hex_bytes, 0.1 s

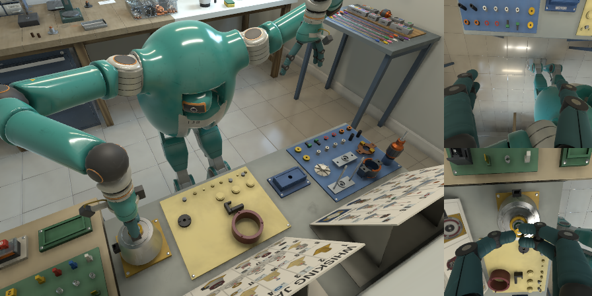R -210 589 299, -4 100 -1, -47 -1 88, 3, tips 0 -12 129, 12 9 131, -12 8 131. L 273 435 803, 0 100 0, -89 0 -46, 126, tips 0 75 145, 12 -74 147, -12 -74 147. Base. Camera 709, 1 72 69, 100 -1 0

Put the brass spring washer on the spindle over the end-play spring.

7FF7FF81E800800800FFA800800800800800800800800800800800800800800800000800800800800800800800800800800800800
